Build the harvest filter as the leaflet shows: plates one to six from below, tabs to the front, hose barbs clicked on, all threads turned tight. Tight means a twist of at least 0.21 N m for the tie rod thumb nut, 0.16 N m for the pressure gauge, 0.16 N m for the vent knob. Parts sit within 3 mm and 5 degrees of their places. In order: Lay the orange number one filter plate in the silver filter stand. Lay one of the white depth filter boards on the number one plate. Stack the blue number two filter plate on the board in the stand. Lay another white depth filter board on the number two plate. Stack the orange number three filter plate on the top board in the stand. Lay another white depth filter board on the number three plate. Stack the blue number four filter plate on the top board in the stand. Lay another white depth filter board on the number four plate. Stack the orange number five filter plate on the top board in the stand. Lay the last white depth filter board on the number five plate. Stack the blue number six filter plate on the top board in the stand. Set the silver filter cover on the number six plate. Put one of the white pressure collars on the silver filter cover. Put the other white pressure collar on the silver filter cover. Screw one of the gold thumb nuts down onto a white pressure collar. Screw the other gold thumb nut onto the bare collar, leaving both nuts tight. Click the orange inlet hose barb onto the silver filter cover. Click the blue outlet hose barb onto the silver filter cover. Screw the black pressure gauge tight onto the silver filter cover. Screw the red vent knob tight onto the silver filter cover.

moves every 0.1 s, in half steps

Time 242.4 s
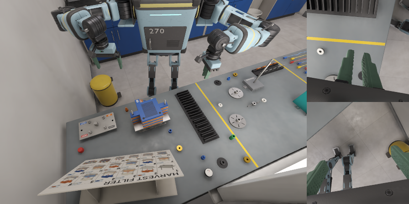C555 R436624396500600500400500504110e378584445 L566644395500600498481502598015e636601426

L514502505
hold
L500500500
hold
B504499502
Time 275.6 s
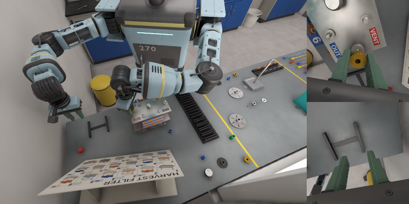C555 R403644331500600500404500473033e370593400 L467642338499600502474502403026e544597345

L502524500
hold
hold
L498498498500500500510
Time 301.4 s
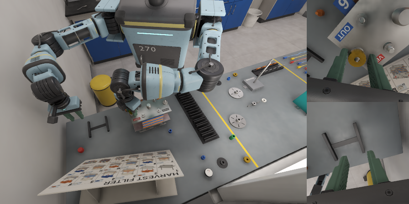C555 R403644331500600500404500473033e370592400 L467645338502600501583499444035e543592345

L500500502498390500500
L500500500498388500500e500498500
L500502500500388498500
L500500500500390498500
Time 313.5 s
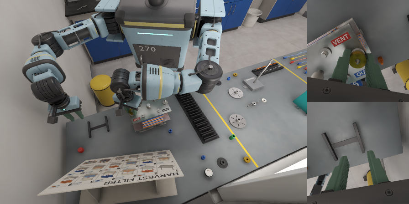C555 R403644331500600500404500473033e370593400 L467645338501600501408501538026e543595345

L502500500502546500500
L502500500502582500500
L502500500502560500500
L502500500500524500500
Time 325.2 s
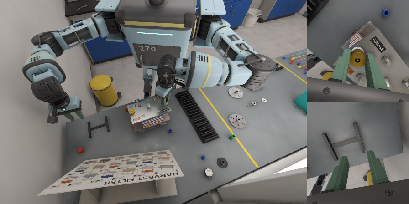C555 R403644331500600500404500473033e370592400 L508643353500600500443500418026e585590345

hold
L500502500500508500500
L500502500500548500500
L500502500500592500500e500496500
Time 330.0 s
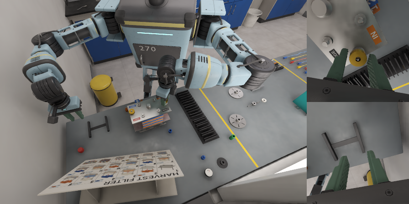C555 R403644331500600500404500473033e370592400 L508643353500600500534500594035e585591345

L500500500500390500500
L500500500500388498500
L500500500500388498500e498494498
L500500500500390500500
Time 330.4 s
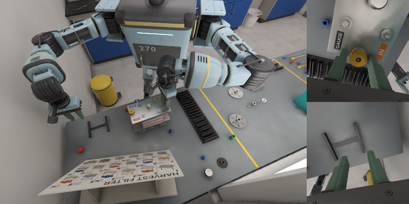C555 R403644331500600500404500473033e370592400 L508643353501600500452500588035e584590345

L500500500500390500500
L500500500500388500500
L500500500500388500500e500496500
L500500500500390500500
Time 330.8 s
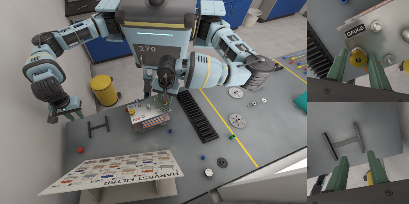C555 R403644331500600500404500473033e370593400 L508643353500600501402500522035e585590345

L500500500498390500500
L500500500498388500500e500496500
L500500500500388500500
L500500500500398500500
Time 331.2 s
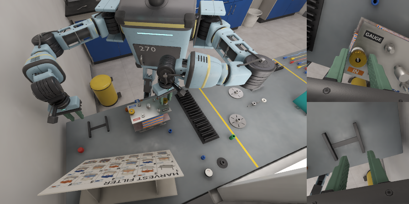C555 R403644331500600500404500473033e370593400 L508643353500600500418500442035e585590345

L500500500500436500500
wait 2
L500500500500500500500
hold
L500500500500500500465
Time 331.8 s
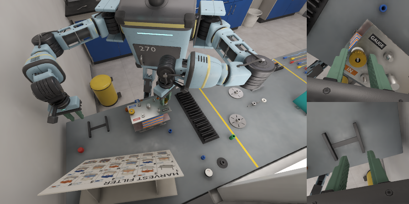C555 R403644331500600500404500473033e370593400 L508643353500600500431500428035e585590345

hold
hold
hold
L500500500500508500500
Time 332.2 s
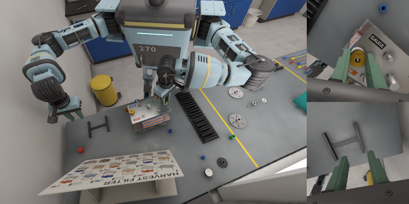C555 R403644331500600500404500473033e370593400 L508643353500600500431500428026e585590345

L500500500500548500500
L500500500500590500500e500496500
L500500500500606500500
L500500500500610500500
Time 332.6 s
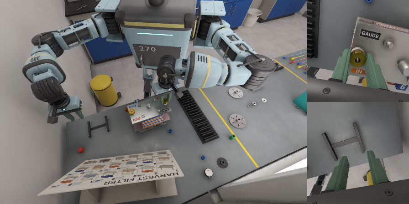C555 R403644331500600500404500473033e370593400 L507643353500600500403500476026e585590345

L502500500502612500500
L502500500502612500500e498496500
L502500502500610500500
L502500500500610500500
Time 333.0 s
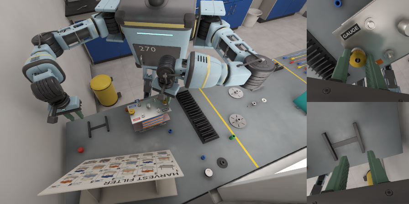C555 R403644331500600500404500473033e370593400 L507643353500600500418500557026e585590345

L502500500500612500500
L502500500500612500500e498498500
L504500499500610500500
L504500499500610500500
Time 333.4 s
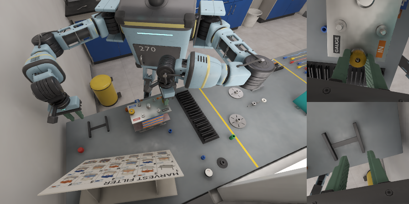C555 R403644331500600500404500473033e370593400 L507643353500600500488500599026e585590345

L504500499500612500500
L504500499500612498500e500496500
L504500499500610498500
L504500497500610500500
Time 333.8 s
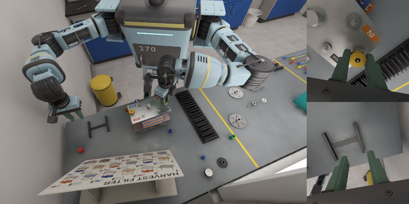C555 R403644331500600500404500473033e370592400 L507643353500600500566500575026e585591345

L504500497500612500500e498498500
L504500497500612500500
L504500497500610500500
L502500498500610500500e500498500
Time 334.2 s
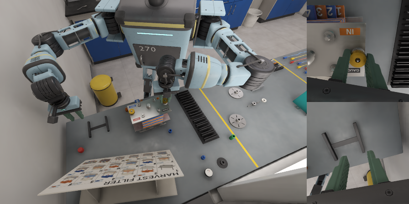C555 R403644331500600500404500473033e370593400 L507643353500600500600500500026e585591345

L502500498500610500500
L502500498500612500500
L502500498500612500500e502498502
L502500498500610500500
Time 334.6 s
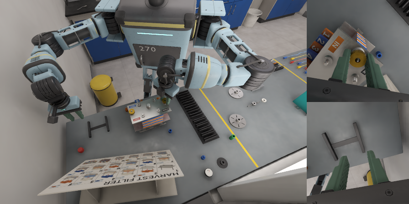C555 R403644331500600500404500473033e370592400 L508644353500600500566500425026e585591345

L500500498500610500500
L500500498500604500500
L500500498500564500500
L500500498500522500500
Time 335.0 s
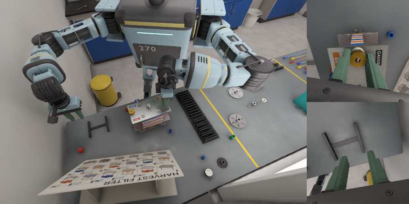C555 R403644331500600500404500473033e370592400 L508644353500600500503500400026e585591345

hold
hold
L500500498500454500510e500492500
L500500498500406500509
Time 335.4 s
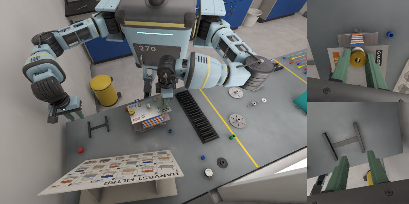C555 R403644331500600500404500473033e370592400 L508644353500600500515500401026e585591345

L500500498500388500500
L500502502500388500500
L500500502500390500500e500496500
L500500500500390500500
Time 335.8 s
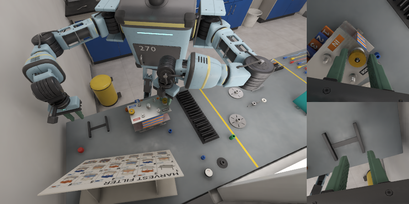C555 R403644331500600500404500473033e370592400 L508644353500600500584500445035e585591345

L500500500500388500500
L500500500500388500500e500498500
L500500500500390500500
L500500500500390498500
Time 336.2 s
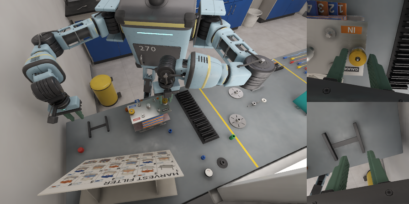C555 R403644331500600500404500473033e370592400 L508644353500600500596500526035e585591345

L500500500500388498500e498498498
L500500500500388500500
L500500500500390500500
L500500500500390500500e500496500
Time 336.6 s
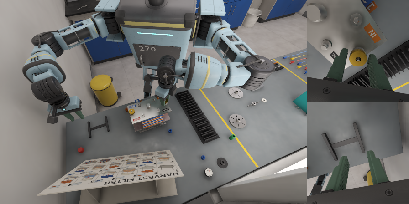C555 R403644331500600500404500473033e370592400 L508644353500600500544500590035e585591345

L500500500500388500500
L500500500500388500500
L500500500500390500500
L500500500500390500500e500496500
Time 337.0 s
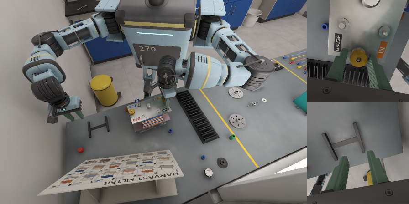C555 R403644331500600500404500473033e370592400 L508644353500600500462500592035e585591345

L500500500500388500500
L500500500500388500500
L500500500500390500500
L500500500500390500500e500496500
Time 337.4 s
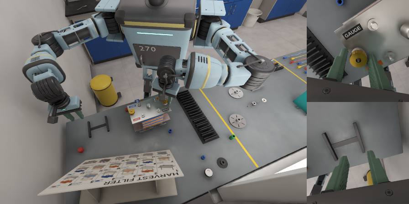C555 R403644331500600500404500473033e370593400 L508644353500600500406500533035e585591345

L500500500500390500500
L500500502500388500500
L500500500500388500500
L500500500500398500500e500494500
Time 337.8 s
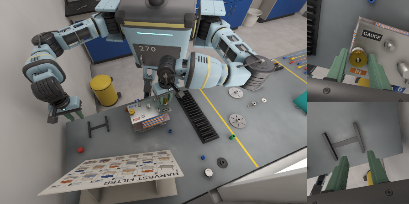C555 R403644331500600500404500473033e370593400 L508644353500600500413500451035e585591345

L500500500500436500500
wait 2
L500500500500500500500
hold
L500500500500500500465
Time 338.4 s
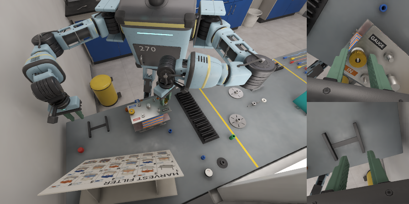C555 R403644331500600500404500473033e370593400 L508644353500600500430500428035e585590345

hold
hold
hold
L500500500500508500500
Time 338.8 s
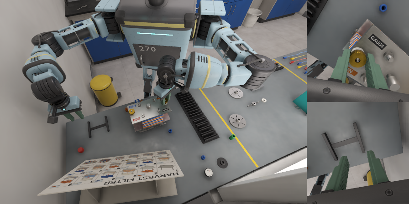C555 R403644331500600500404500473033e370593400 L508644353500600500430500428027e585590345

L500500500500548500500
L500500500500588500500
L500500500500606500500
L500500500500610500500e500496500
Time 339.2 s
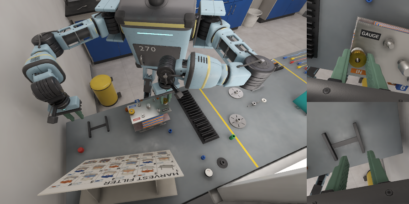C555 R403644331500600500404500473033e370593400 L507644353500600500403500476027e585591345

L502500500500612500500
L502500502500612500500
L502500502500610500500
L502500502500610500500e500498500
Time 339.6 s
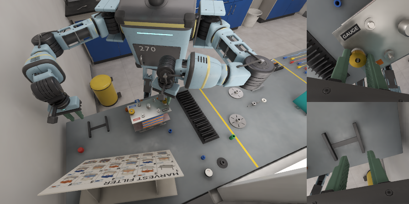C555 R403644331500600500404500473033e370592400 L507644353500600500418500557027e585591345

L502500500500612500500
L504500499500612498500
L504500499500610498500
L502500500500610500500e500496500
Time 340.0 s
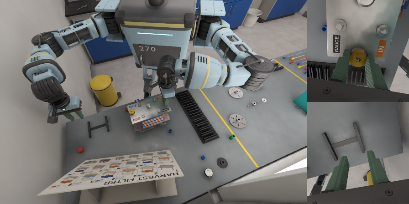C555 R403644331500600500404500473033e370593400 L507644353500600500488500599026e585591345

L502500500500612500500
L502500500500612500500
L502500500502610500500
L502500500502610500500e498496500
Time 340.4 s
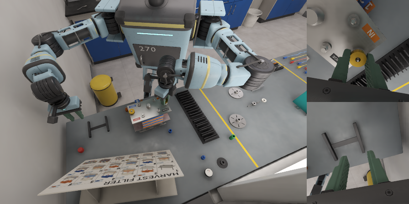C555 R403644331500600500404500473033e370593400 L507644353500600500566500575026e585591345

L502500500500612500500
L502500500500612500500
L502500500500610500500
L502500500500610500500e500496500
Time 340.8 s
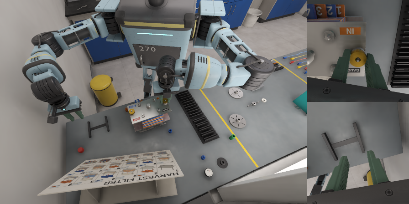C555 R403644331500600500404500473033e370593400 L507644353500600500600500500026e585591345

L502500500500612500500
L502500500500612500500
L502500500500610500500
L502500500500610500500e502496502
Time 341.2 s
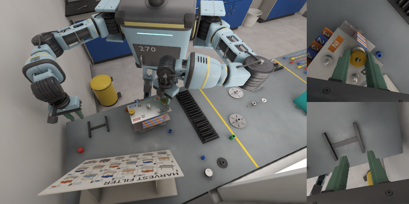C555 R403644331500600500404500473033e370593400 L507644353500600500567500425026e585591345

L502500500500612500500
L502500500500604500500
L502500500500564500500
L502500500500522500500
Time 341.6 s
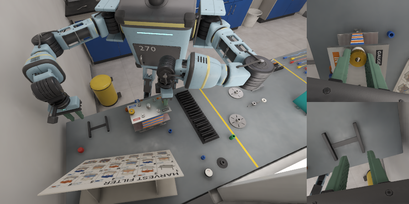C555 R403644331500600500404500473033e370592400 L507644353500600500503500400026e585591345

hold
hold
L502500500500452500510
L502500500500406500509e500494500
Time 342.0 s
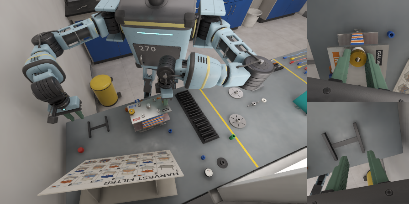C555 R403644331500600500404500473033e370592400 L507644353500600500515500401031e585591345

L502500500500388500500
L500500500500388500500
L500500500500390500500
L500500500500390500500e500496500
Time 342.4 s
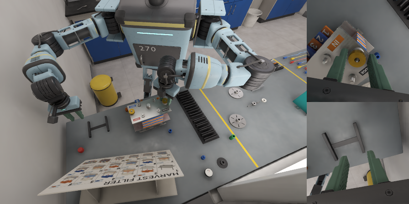C555 R403644331500600500404500473033e370592400 L508644353500600500584500446035e585591345

L500500500500388500500
L500500500500388498500
L500500500500390498500
L498500500500390500500e500496500
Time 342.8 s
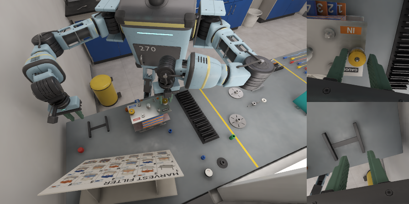C555 R403644331500600500404500473033e370592400 L508644353501600500596499527035e585591345

L500500500500388500500
L500500500500388500500
L500502500500390500500
L500500500500390500500e500496500
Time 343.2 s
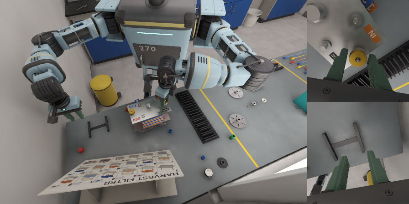C555 R403644331500600500404500473033e370592400 L508644353500600500544499590035e585591345

L500498500500388500500
L500500500500388500500
L500502500500390500500
L500500500500390500500e500496500
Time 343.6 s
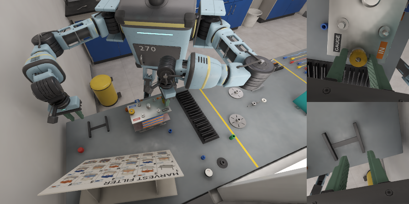C555 R403644331500600500404500473033e370592400 L508644353500600500462500592035e585592345

L500498500500388500500
L500500500500388498500
L500502500500390498500
L500500500500390500500e500496500
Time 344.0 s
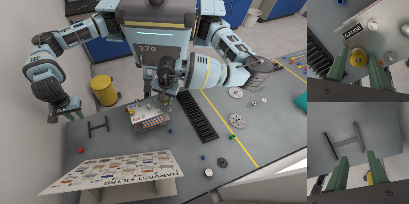C555 R403644331500600500404500473033e370592400 L508644353501600500405501532035e584591345

L500498500500388500500
L500500500500388500500
L500500500500390500500
L500500500498398500500e502496500
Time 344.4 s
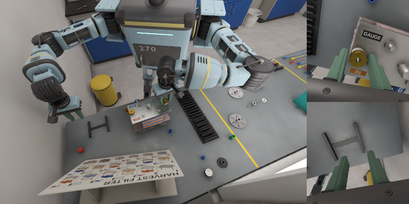C555 R403644331500600500404500473033e370592400 L508644353501600501413501451035e585591345

L500500500498436500500
L500500500500478500500
hold
hold
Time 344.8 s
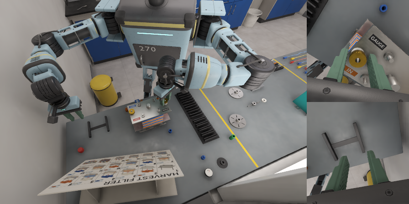C555 R403644331500600500404500473033e370593400 L508644353500600500431500428035e585591345

L500500500500500500465
hold
hold
hold
